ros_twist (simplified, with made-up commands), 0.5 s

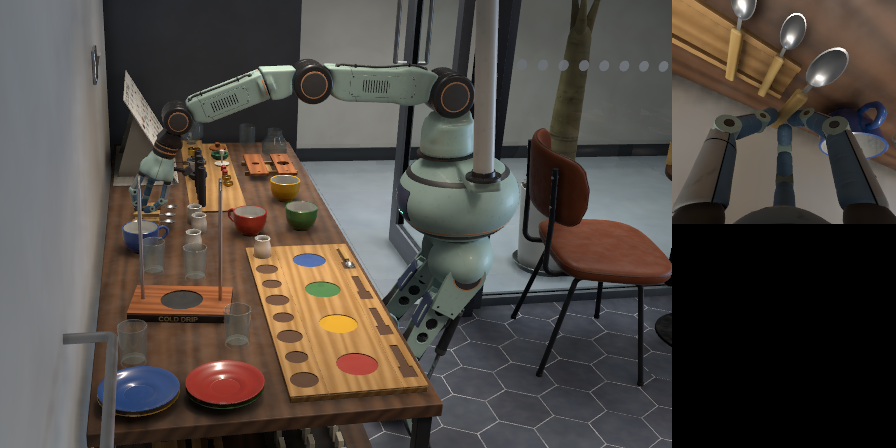R 775 125 75, 36 3 -93, -10 100 0, 10, tips 0 -16 146, 10 7 145, -9 6 144. Base. Camera 465 2116 834, -9 -92 -37, -100 7 5

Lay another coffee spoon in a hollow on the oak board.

twist: {linear: {x: 0.000, y: 0.000, z: 0.000}, angular: {x: 0.00, y: 0.00, z: 0.00}}
gripper: {position: 0.000}
thumb: {thumb_x: 0.000, thumb_y: 0.000, thumb_z: 0.000}
index: {index_x: 0.000, index_y: 0.000, index_z: 0.000}
middle: {middle_x: 0.000, middle_y: 0.000, middle_z: 0.000}
cmd_vel: {linear: {x: -0.006, y: 0.044}, angular: {z: 0.000}}
